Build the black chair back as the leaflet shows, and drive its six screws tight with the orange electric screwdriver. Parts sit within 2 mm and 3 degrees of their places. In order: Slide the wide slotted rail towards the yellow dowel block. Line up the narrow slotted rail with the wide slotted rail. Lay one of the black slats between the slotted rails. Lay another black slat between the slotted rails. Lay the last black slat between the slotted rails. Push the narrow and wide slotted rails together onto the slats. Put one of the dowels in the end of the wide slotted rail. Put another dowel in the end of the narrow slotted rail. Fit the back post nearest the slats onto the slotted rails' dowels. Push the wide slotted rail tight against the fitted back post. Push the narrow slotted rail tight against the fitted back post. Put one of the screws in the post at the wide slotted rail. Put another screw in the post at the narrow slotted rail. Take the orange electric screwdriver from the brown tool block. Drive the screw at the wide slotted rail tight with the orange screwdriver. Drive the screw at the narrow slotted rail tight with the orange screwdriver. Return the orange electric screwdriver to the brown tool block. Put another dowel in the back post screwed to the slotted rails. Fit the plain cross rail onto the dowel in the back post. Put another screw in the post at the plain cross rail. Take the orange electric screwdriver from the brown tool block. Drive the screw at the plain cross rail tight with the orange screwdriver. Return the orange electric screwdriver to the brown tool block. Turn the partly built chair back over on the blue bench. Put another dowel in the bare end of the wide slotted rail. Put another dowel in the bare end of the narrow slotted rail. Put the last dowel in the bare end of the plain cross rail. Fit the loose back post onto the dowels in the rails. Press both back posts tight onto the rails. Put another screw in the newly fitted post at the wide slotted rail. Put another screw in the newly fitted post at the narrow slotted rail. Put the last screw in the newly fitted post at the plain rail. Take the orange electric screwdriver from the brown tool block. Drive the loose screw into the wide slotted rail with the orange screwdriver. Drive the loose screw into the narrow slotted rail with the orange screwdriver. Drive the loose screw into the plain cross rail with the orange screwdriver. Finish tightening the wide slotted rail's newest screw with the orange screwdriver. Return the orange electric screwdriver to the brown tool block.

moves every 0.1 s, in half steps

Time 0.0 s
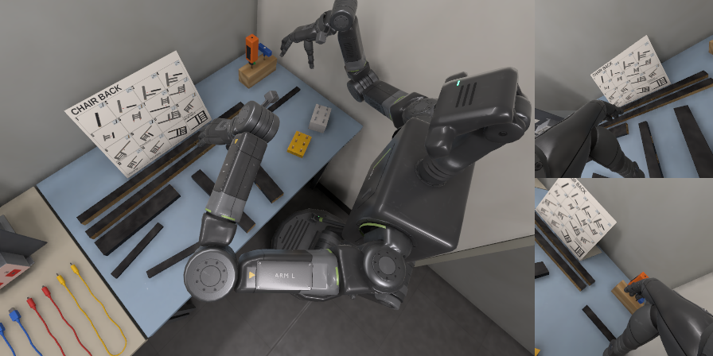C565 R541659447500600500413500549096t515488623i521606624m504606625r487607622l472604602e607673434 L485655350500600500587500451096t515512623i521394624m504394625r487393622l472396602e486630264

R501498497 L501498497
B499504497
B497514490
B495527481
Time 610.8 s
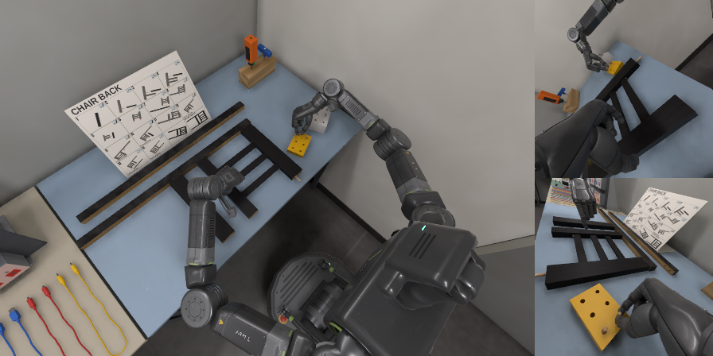C565 R553723413500594466400500499000t515537624i516555626m506544568r490541560l479540554e628684375 L485716344488599512428500430040t515491624i515415625m506456575r490460567l479461560e476686248

Rt500502499i501497499m500500501r500501500
Rt500499500i500501500r500500502l500500501
Ri500501500
Rt500499500i500502500
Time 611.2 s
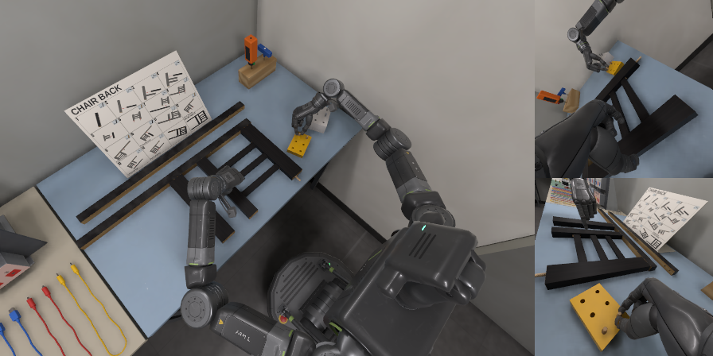C565 R553723413500594466400500499000t515536625i516557626m506544569r490541562l478540555e628684375 L485716344488599512428500430040t515491624i515415625m506456575r490460567l479461560e476686248

Rt500498500i500502500
Rt500494500i499507500m500500501l501500501
Rt500491500i499509499m500500502r500500502l501500502
Rt500494500m500500502l501499502
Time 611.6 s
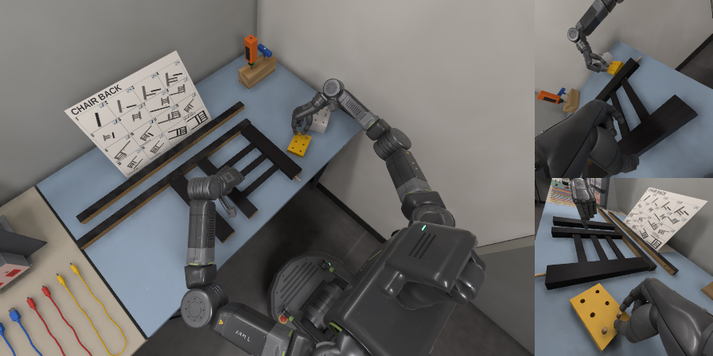C565 R553723413500594466400500499010t515529625i516563626m506544571r490540563l479539557e628684375 L485716344488599512428500430040t515491624i515415625m506456575r490460567l479461560e476686248

Ri499504500m500500502r500500502l500500502
Rm500500502r500500502l500500502
Rr500500502l500500502
R499496498m500500502
R499484498t500501500
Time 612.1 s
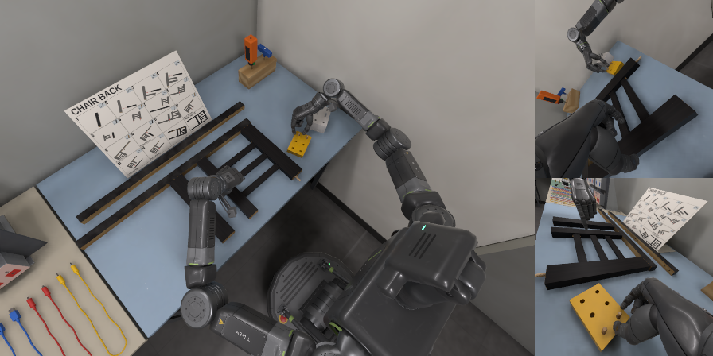C565 R553723413500594466400500499012t515528625i515566626m506544574r490540566l479539559e627684375 L485716344488599512428500430040t515491624i515415625m506456575r490460567l479461560e476686248

R499470496i500499499
R500460496
R501460497
R501466497
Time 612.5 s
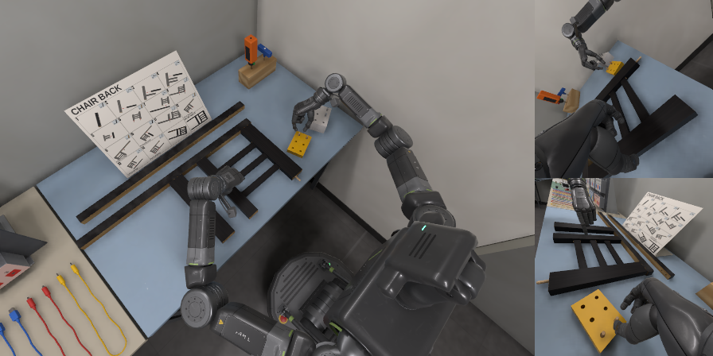C565 R553716413500594466400500499011t515528625i515565625m506544574r490540566l479539559e628682375 L485716344488599512428500430040t515491624i515415625m506456575r490460567l479461560e476686248

R501472497
R501482497
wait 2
R499498496
hold
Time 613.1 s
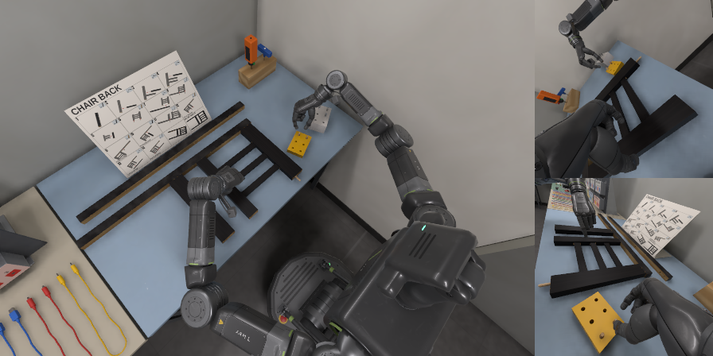C565 R553713413500594466400500499011t515528625i515565625m506544574r490540566l479539559e627680376 L485716344488599512428500430040t515491624i515415625m506456575r490460567l479461560e476686248

hold
hold
R500496496
Re503494501
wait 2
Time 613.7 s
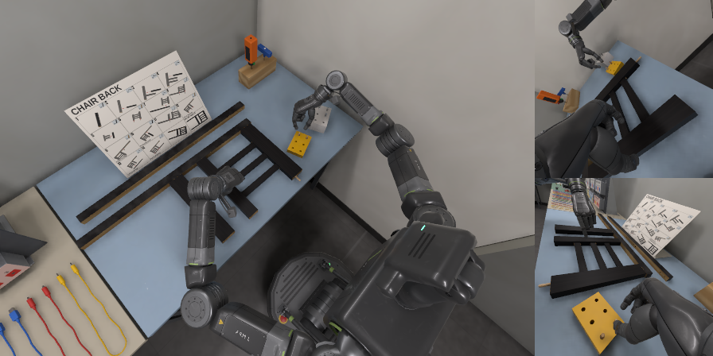C565 R553713413500594466400500499011t515528625i515565625m506544574r490540566l479539559e628680376 L485717344488599512428500430040t515491624i515415625m506456575r490460567l479461560e475686248

hold
R499514496
R500530496
R500536496
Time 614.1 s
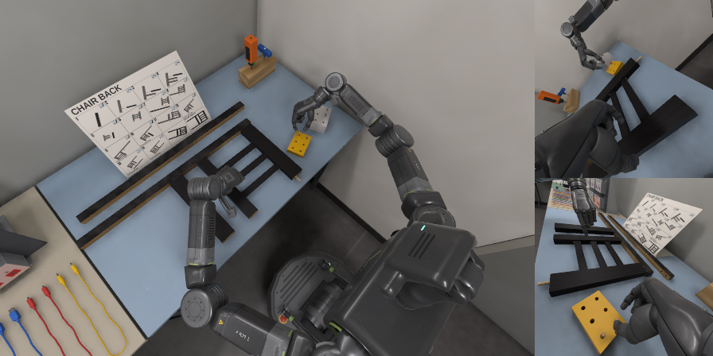C565 R553716413500594466400500499011t515528625i515565625m506544574r490540566l479539559e628681376 L485716344488599512428500430040t515491624i515415625m506456575r490460567l479461560e475686248

R501530497
R501524497
R501518497
R500508496
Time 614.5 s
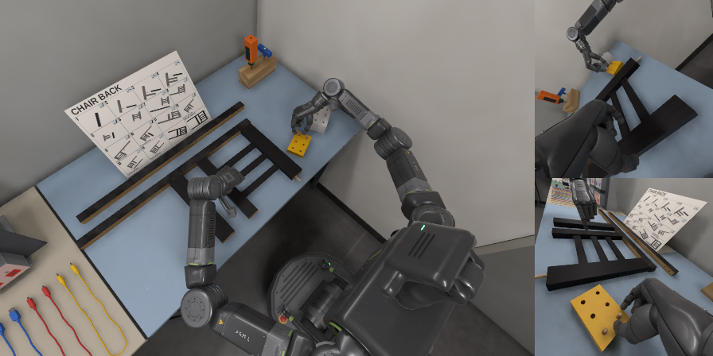C565 R553722413500594465400500499011t515528625i515565625m506544574r490540566l479539559e628684375 L485716344488599512428500430040t515491624i515415625m506456575r490460567l479461560e475686248

R499502496
R501498497
hold
R501496497
hold
Rt500505500i500496501
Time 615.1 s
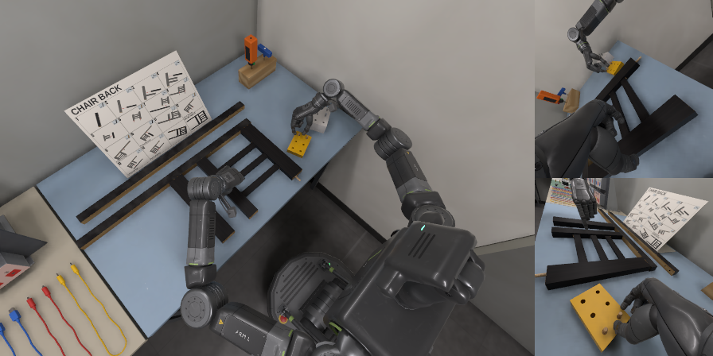C565 R553723413500594466400500499011t515528625i515565625m506544574r490540566l479539559e628684375 L485716344488599512428500430040t515491624i515415625m506456575r490460567l479461560e475686248

hold
Rt500505500i500495500
Rt500505500i501493500
Rt500505500i501493500
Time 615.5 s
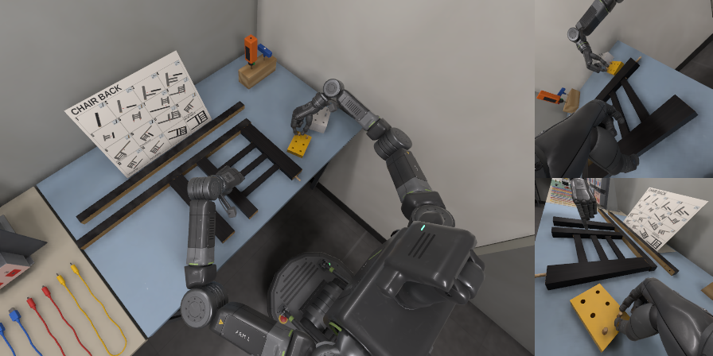C565 R553723413500594466400500499003t515534625i515560626m506544574r490540566l479539559e628684375 L485716344488599512428500430040t515491624i515415625m506456575r490460567l479461560e475686248

Rt500505500i501493500
Rt500505500i501493499
Rt500504499i501494498
Rt501509496i502490496m500500497r500500497l500501498
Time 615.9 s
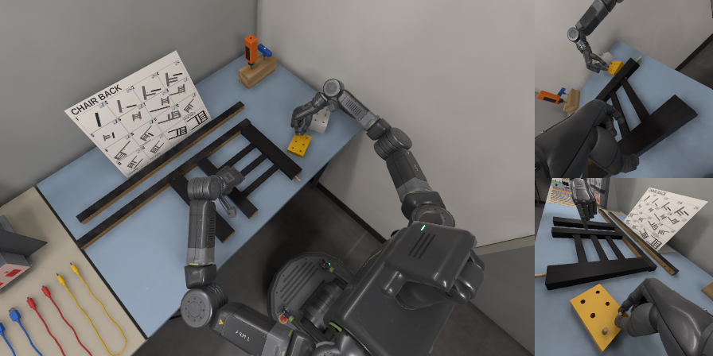C565 R553723413500594466400500499000t515536625i516555626m506544574r490540566l479539559e628684375 L485716344488599512428500430040t515491624i515415625m506456575r490460567l479461560e475686248

Rt501510496l501500497
Rt501512496i501489496m500500497r500500497
Rt501511497i501489497m500500497r500500497l501501498
Rm500500497r500500497l501500498
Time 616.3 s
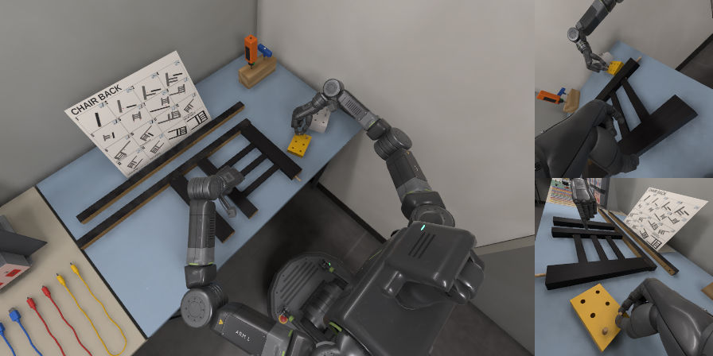C565 R553723413500594466400500499000t515537624i516555626m506544571r490540562l479539556e628684375 L485716344488599512428500430040t515491624i515415625m506456575r490460567l479461560e475686248

hold
Rm500500497r500500497l500500498
R501488497
R501470497m500500497r500501497l500500498
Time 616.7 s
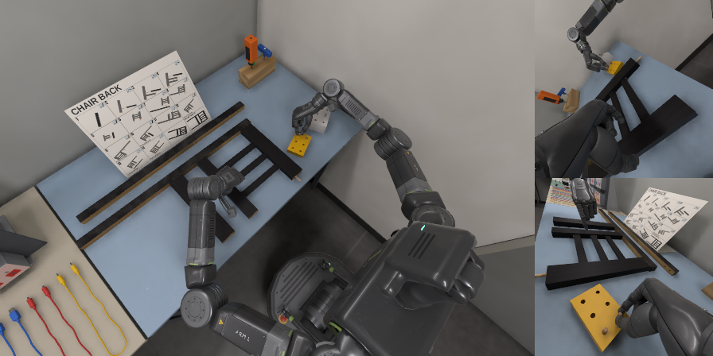C565 R553722413500594465400500499000t515537625i516555626m506544567r490540559l479540554e628684375 L485717344488599512428500430040t515491624i515415625m506456575r490460567l479461560e475686248

R497446493503500501500m500500497l500501498 L501496497
R494428485505498502500
R487436467512496504500m500501497r500501498
R471462438521492509500e538498498 L499498498
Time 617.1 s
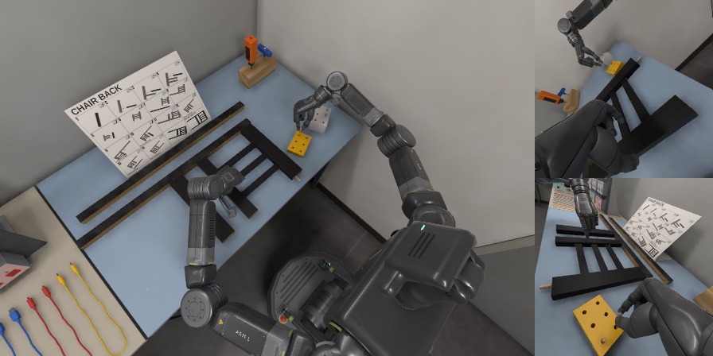C565 R552710410499595470400498498000t515537625i516555626m506544564r490541557l479541552e631680376 L485716344488599512428500430040t515491624i515415625m506456575r490460567l479461560e475686248

R462486416527488515500t502510497r499501499l500501499e547508494
R459496409530486516500
R460498410532486515500
R460498410532486515500
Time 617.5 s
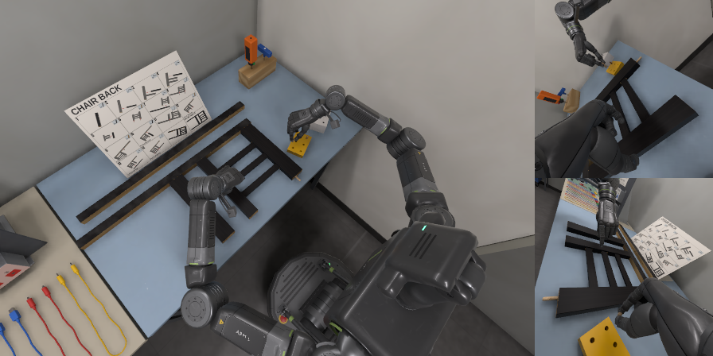C565 R543709394491599491401490487000t515537625i516555626m506545562r490542556l478542551e639682374 L485716344488599512428500430040t515491624i515415625m506456575r490460567l479461560e476686248

R461498412530486516500
R460498410530486516500
R461500412529486514500
R461500412529486514500t501508498i501492497m500500501r500501500
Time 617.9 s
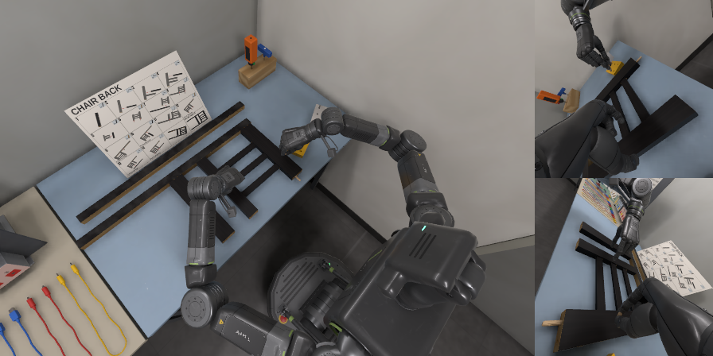C565 R534709377481597512405484475000t515537625i516555626m506545562r490542556l478542551e640685373 L485716344488599512428500430040t515491624i515415625m506456575r490460567l479461560e476686248

R461500412532486515500t501506498i501494498m500499503r500500502l501499501
R460500410532486515500m500499504r500500503l501499502
R461500412529486514500t501507498r500499503l501499503
R462500414529486514500m500500502
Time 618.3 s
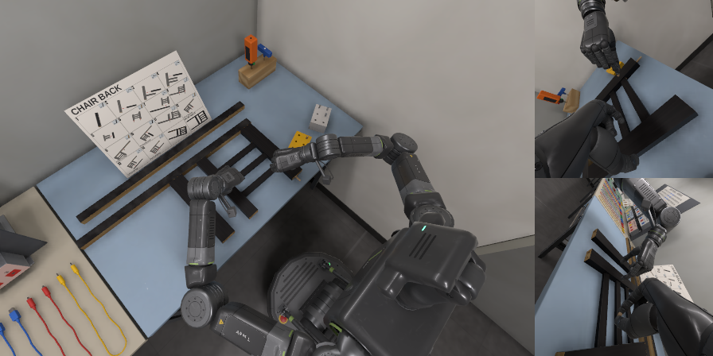C565 R525710360469590531410482461000t515537625i516555626m506544566r490542559l479541553e634689373 L485716344488599512428500430040t515491624i515415625m506456575r490460567l479461560e476686248

R461502412532486515500e446526494
R462502414532486515500
R462502414532486515500
R462502414532486515500
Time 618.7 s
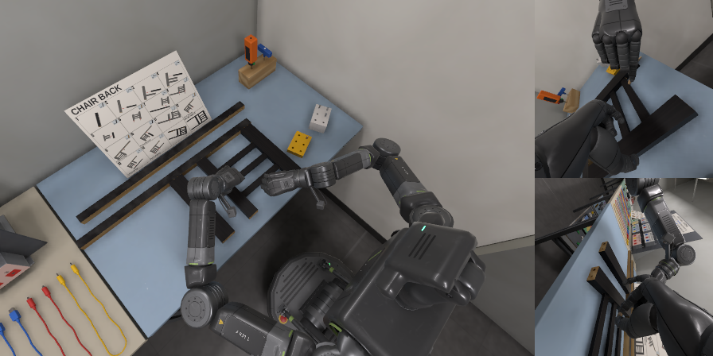C565 R517710344458579545415483450000t515537625i516555626m506544567r490541560l479540554e622696371 L485716344488599512428500430040t515491624i515415625m506456575r490460567l479461560e476686248

R460502417532486515500
R461502419532486515500
R462504416532486515500
R464504415532486515500
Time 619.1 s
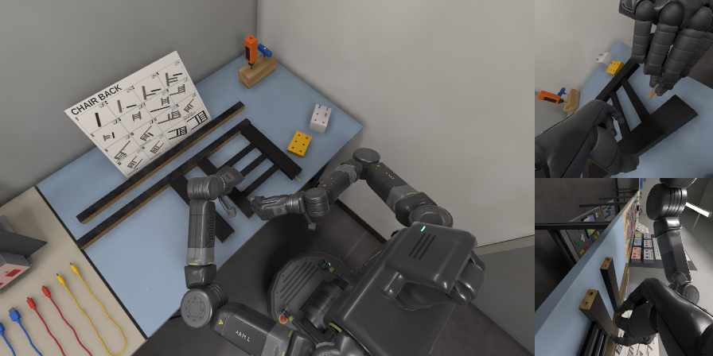C565 R506710325443559557424488437000t515537625i516555626m506544567r490541560l479540554e607704364 L485716344488599512428500430040t515491624i515415625m506456575r490460567l479461560e476686248

R480512424531488513500
R507528431531490513500
R536542449528494510500e510540477
R556550473520498507500e539536489
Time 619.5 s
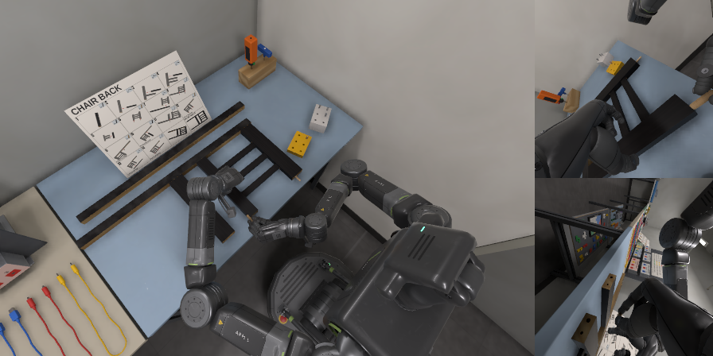C565 R506715311435541564429497430000t515537625i516555626m506544567r490541560l479540554e601711357 L485716344488599512428500430040t515491624i515415625m506456575r490460567l479461560e476686248

R550548495513500506500e550528495
R526546505e539520495
R504540509503500501500e525510497
R494534511502500499500
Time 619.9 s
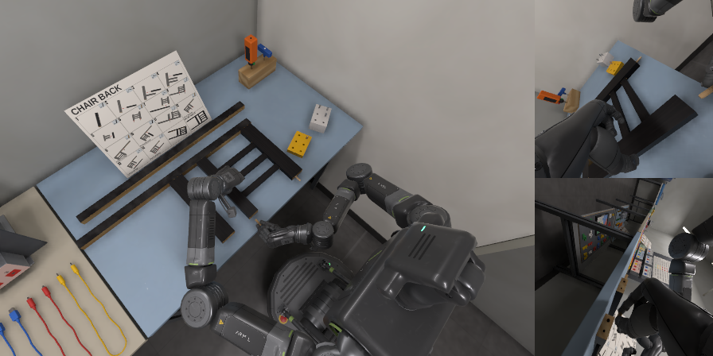C565 R512724311434535566429499430000t515537625i516555626m506544567r490541560l479540554e609716356 L485716344488599512428500430040t515491624i515415625m506456575r490460567l479461560e476686248

R493524509
hold
hold
hold
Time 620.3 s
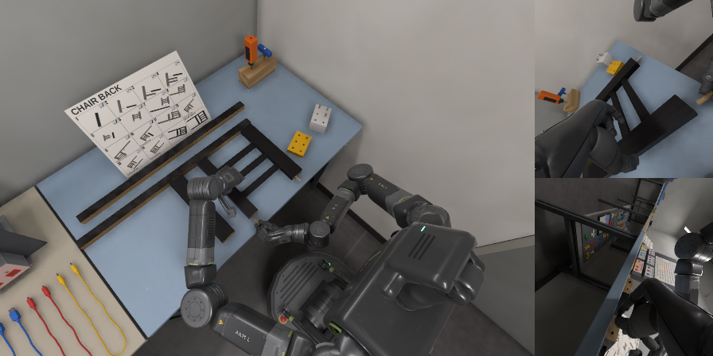C565 R511728313434535567429500430000t515537625i516555626m506544567r490541560l479540554e611717356 L485716344488599512428500430040t515491624i515415625m506456575r490460567l479461560e476686248

hold
hold
R503498501
hold
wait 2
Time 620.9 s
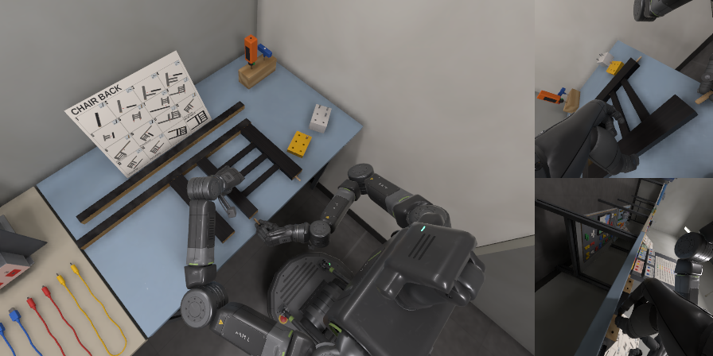C565 R511728313434535567429500430000t515537625i516555626m506544567r490541560l479540554e611716356 L485716344488599512428500430040t515491624i515415625m506456575r490460567l479461560e476686248

R499498503497498497500 L502516499
R494496507496496495500 L502532499
R493496509496496495500 L501542497
R494496507496496495500 L501540497
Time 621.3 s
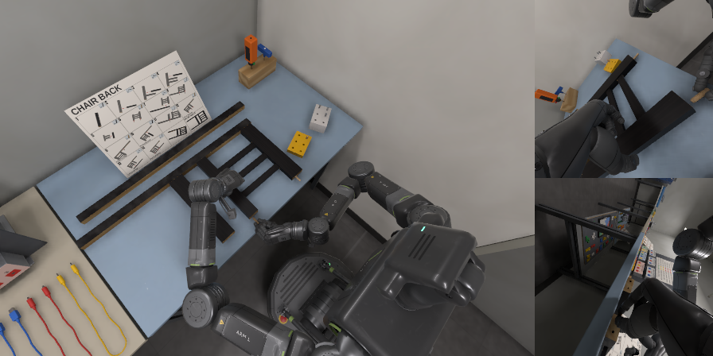C565 R510728314434538564430500428000t515537625i516555626m506544567r490541560l479540554e611714358 L485722344488599512428500430040t515491624i515415625m506456575r490460567l479461560e476689248

L502532499
L502520499
L502510499
Le497496499
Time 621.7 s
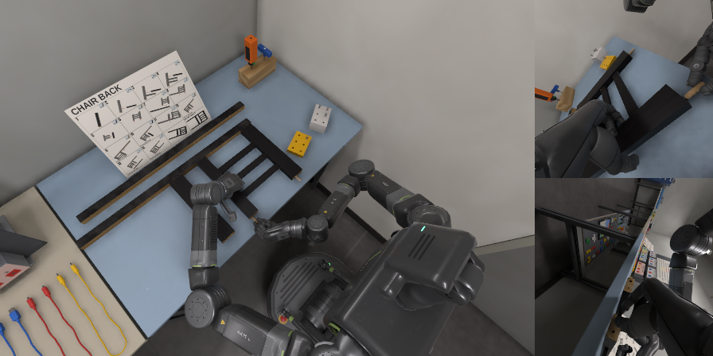C565 R510728315434540563431500427000t515537625i516555626m506544567r490541560l479540554e610713359 L485727344488599512428500430040t515491624i515415625m506456575r490460567l479461560e477692247

hold
Lt500497500i500503500
Lt500495500i500505500
Lt500495500i500505500
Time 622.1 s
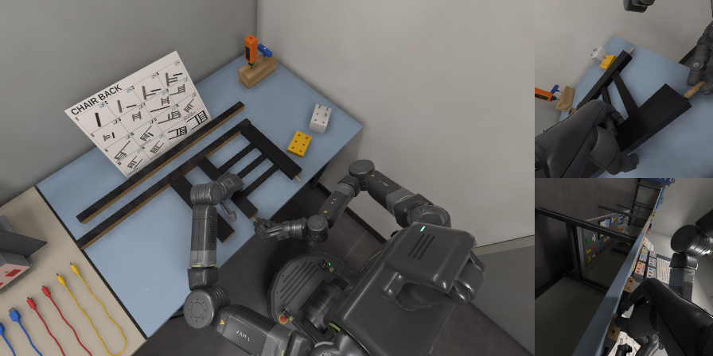C565 R510728315434540563431500428000t515537625i516555626m506544567r490541560l479540554e610713359 L485728344488599512428500430037t515489624i515418625m506456575r490460567l479461560e477691247

R502498499 Lt500496500i500505500
Lt500497500i500505500
Lt500497500i500505500
Lt500497500i500505500
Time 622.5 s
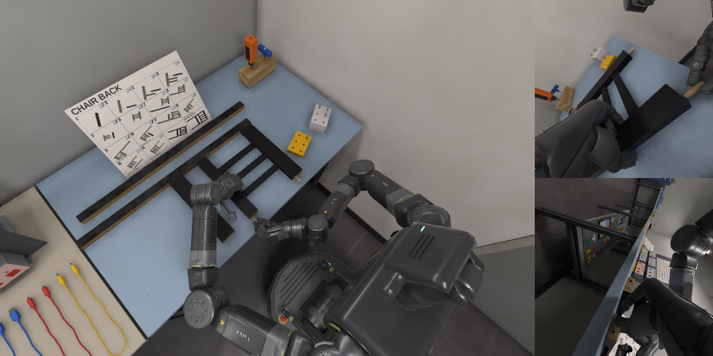C565 R510728315434540563431500428000t515537625i516555626m506544567r490541560l479540554e610713359 L485728344488599512428500430029t515484624i515424625m506456575r490460567l479461560e477691247

Lt500496500i500505500
Lt500496500i500499500
Lt500501500i500501500
Lt500489498i501512498m500500498r500500498l500500498
Lt502478495i503525494m500500497r500500497
Lt503469491i504532490m500500497l501500497
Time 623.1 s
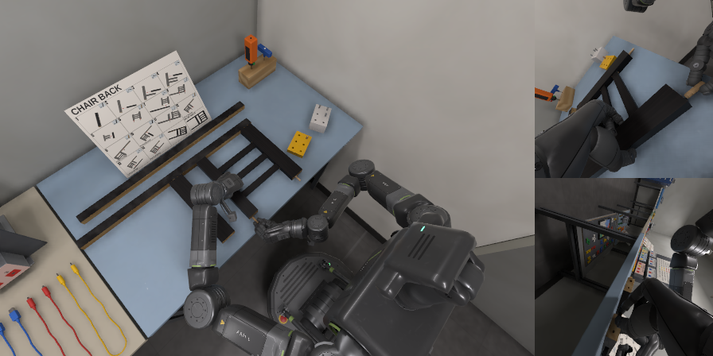C565 R510728315434540563431500428000t515537625i516555626m506544567r490541560l479540554e610713359 L485728344488599512428500430025t515481624i515426625m506456574r490459566l479461559e477691247

Lm500500497r500500497l501499497
Lt503469491i504531490m500500497r500500497
Lm500500497r500500497l501500498
Lm500500497r500500497l500500498
Lm500500497l500500498
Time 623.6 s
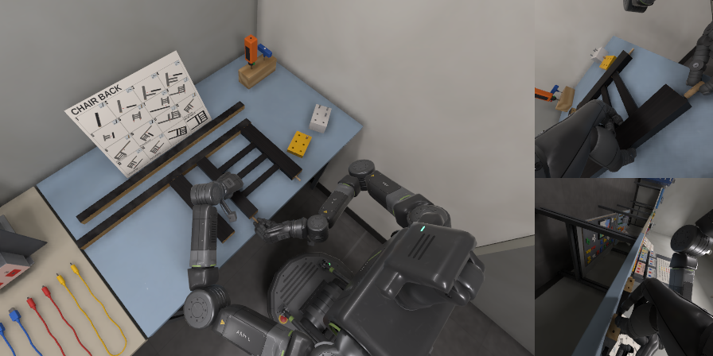C565 R510728315434540563431500428000t515537625i516555626m506544567r490541560l479540554e610713359 L485728344488599512428500430024t515480624i514427625m506456568r490460560l479460555e477691247

R498498501 Lm500500497r500500497l500500498
R497500503
R495500504 Lm500500497r500499498l500499498
R497498503
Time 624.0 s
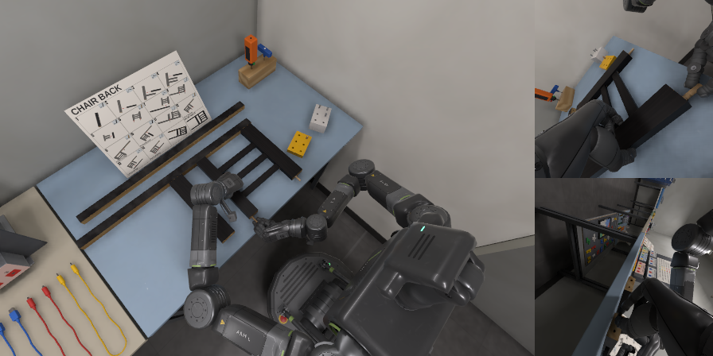C565 R509728315434540563431500428000t515537625i516555626m506544567r490541560l479540554e610713359 L485728344488599512428500430024t515480624i514427625m506456565r491460558l479460553e477691247

R497498503
R496498506t502508498i501492498 Lm500499499r499499499l500499499
R496498506t502509497i501491497m500500499l500500499
R496498506t502509497r500501499
